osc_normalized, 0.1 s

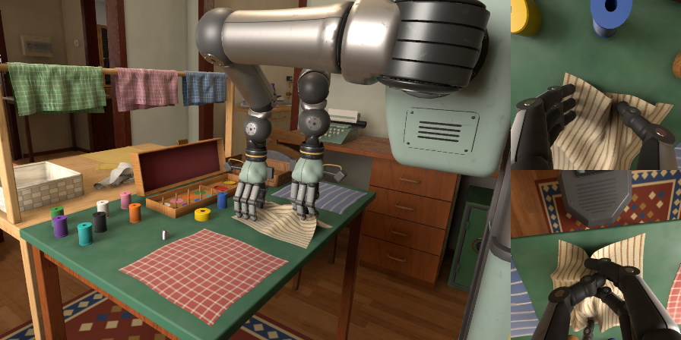R 325 -47 52, -1 0 -100, 7 100 0, 0, tips 0 4 139, 23 -7 140, 0 16 149, -23 -6 140. L 485 -44 18, -1 2 -100, 8 -100 -2, 62, tips 0 42 145, 23 -39 147, 0 -38 146, -23 -38 146. Base. Camera 18 729 389, 50 -82 -27, -85 -53 4

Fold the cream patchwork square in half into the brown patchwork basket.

[0.000, 0.000, 0.000, 0.000, 0.000, 0.000, 1.00, 0.000, 0.000, 0.000, 0.000, 0.000, 0.000, 0.000, 0.000, 0.000, 0.000, 0.000, 0.000, -0.002, 0.028, 0.000, -0.003, 0.000, 0.026, -0.13, 0.000, 0.008, -0.001, 0.000, 0.000, 0.000, 0.000, 0.000, 0.000, 0.000, 0.000, 0.000, 0.000, 0.000, 0.000]
